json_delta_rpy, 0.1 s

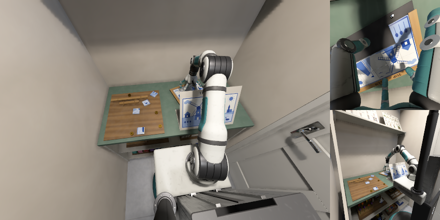R 680 -123 72, -8 7 -99, 89 46 -3, 115, tips 0 -65 146, 112 -36 130, 38 54 146, -38 54 146, -113 -36 129. Base. Head -8 56. Camera 14 176 778, 55 -8 -83, -13 -99 0

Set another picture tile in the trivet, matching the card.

{"arm": {"position": {"x": 0.3, "y": 28.5, "z": 0.0}, "rotation": {"roll": -0.7, "pitch": 0.0, "yaw": 2.4}}}
